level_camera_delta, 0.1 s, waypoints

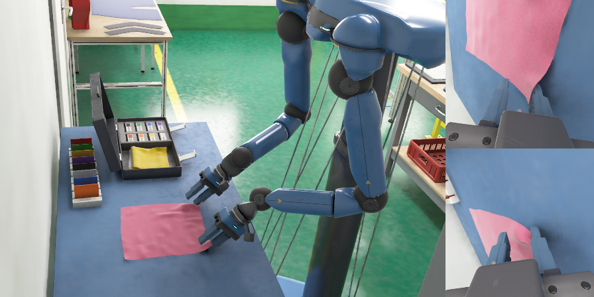R -18 1074 1503, -70 70 -17, 68 72 15, 32. L 35 1075 1272, -70 69 -17, 68 72 16, 32. Base. Camera 1102, 4 50 87, 100 -8 0

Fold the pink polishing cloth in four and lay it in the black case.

R507499503501500498502 L512496503500500497501 B500500500
